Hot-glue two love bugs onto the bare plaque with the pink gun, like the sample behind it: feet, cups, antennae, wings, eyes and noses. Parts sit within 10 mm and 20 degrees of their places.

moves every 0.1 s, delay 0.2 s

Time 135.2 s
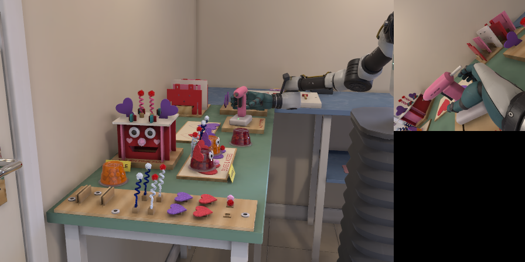C516 R545583662429508430429491570077t515498625i521590626m504590625r488591622l473593608e644553622

R497422486541482497500i500501500m500501500r500501500
R495418475548478496500
R495430465548478494500
R494449460543480494500
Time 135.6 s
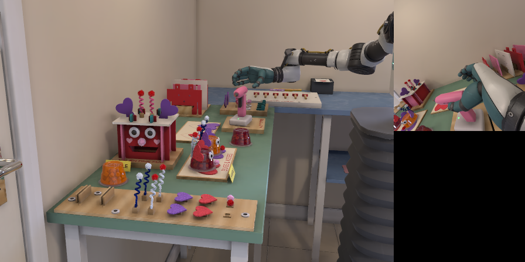C516 R546558660446546429416465541076t515501624i521592626m504592625r488593621l472594607e650533631

R491477457534484494500
R486498457525487494500
R476524455513492495500
R467540452505495495500
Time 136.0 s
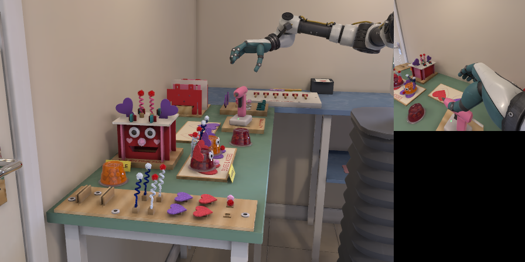C516 R545546647464577448408461505076t515501624i521592626m504592625r488593621l472594607e653521633

R459548445503495495500
R456545441507493495500
R457535444517491496500
R460527454527491500500
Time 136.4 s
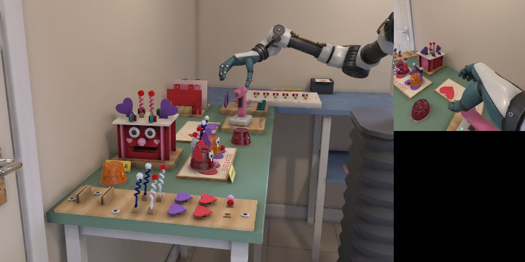C516 R533561629474584452406467493076t515501624i521592626m504592625r488593621l472594607e643541628

R458527468536495507500
R456536478541499515500
R459548483540503521500
R466557484535506523500
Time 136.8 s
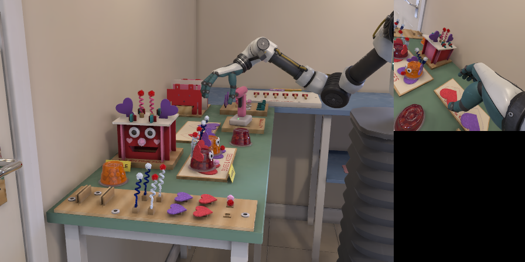C516 R516574614475595482408470474076t515501624i521592626m504592625r488593621l472594607e621564609

R479554488525506518500
R491545492515504511500
R498530497
R501520499
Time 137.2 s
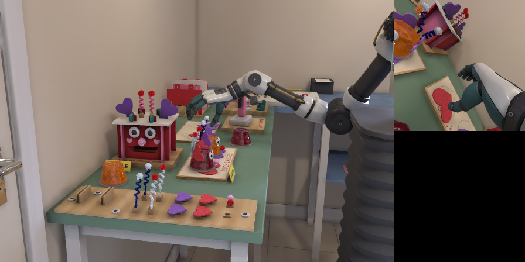C516 R503595610451584523415460465076t515501624i521592626m504592625r488593621l472594607e618582581

R501508500
hold
hold
hold
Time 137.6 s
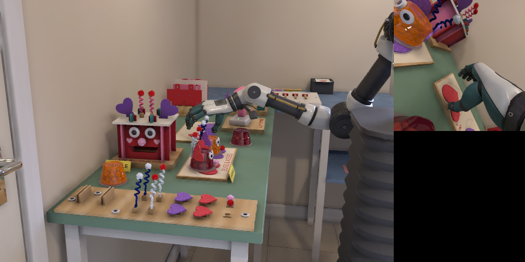C516 R503600610450583524416459465076t515502624i521592626m504592625r488593621l472594607e619583579

R499500500
R497499501
R494499502
R491499502
R489499502
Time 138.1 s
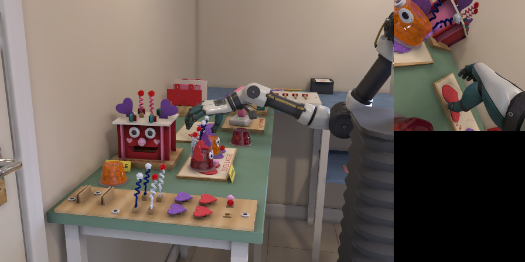C516 R502600610450583524416460465076t514502624i521592626m504592625r488593621l472594607e619583579

R488499503t501499500
R489499503
R489499503t502500501
R490499502
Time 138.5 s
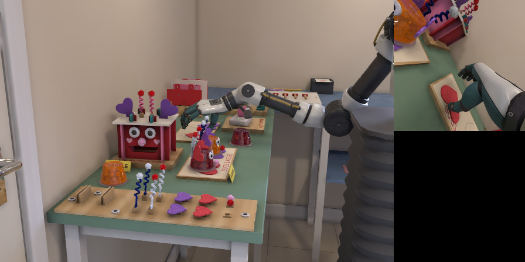C516 R498600612450583524416460465076t514501624i521592626m504592625r488593621l472594607e615581579

R491500502
Rt502501500
R498499500
R501494498
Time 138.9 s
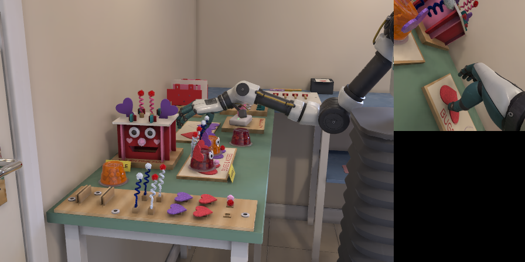C516 R494600613450583524415460465077t515500625i521592626m504592625r488593621l472594607e610579579

R501488498t502501500
R502479498t500501500
R504474498t499500500
R504474498
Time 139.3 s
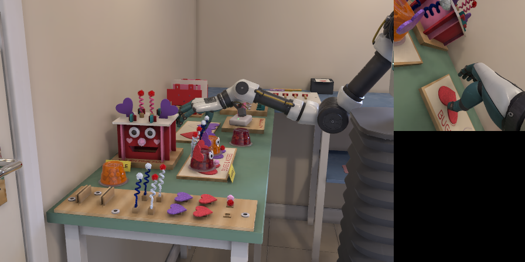C516 R494598613450583524416460465076t516501625i521592626m504592625r488593621l472594607e610579579

R503480498
R501488499
hold
hold
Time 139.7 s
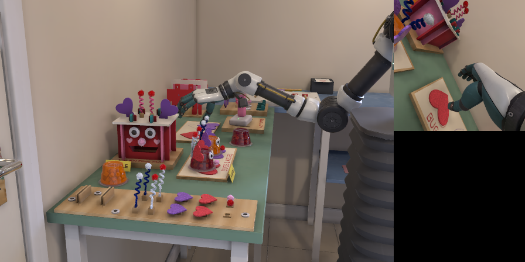C516 R495590613450583524416459465076t516501625i521592626m504592625r488593621l472594607e610578581

hold
R510491510493503500500
R520482522484507498500
R532470535474511496500
R537462538467513495500
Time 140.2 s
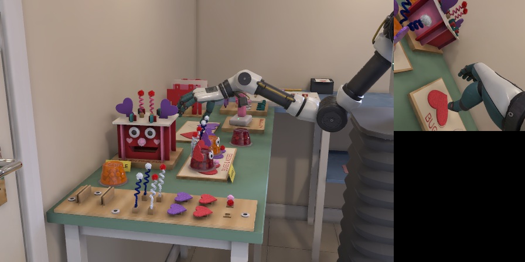C516 R497588615451584521415458469076t516501625i521592626m504592625r488593621l472594607e612577586

R537455536463514494500
R532451533462515492500
R523452532462516493500
R517457536463516495500
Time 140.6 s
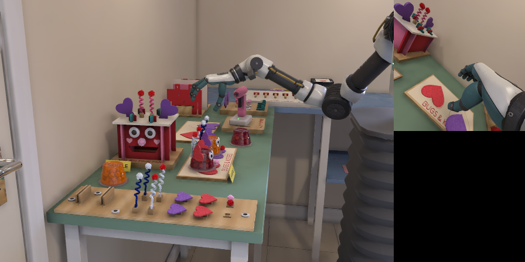C516 R510574628458590491409458502076t515501625i521592626m504592625r488593621l472594607e623567607

R519472542466512500500
R525484547470508505500
R534492547476507509500
R540493543482507511500
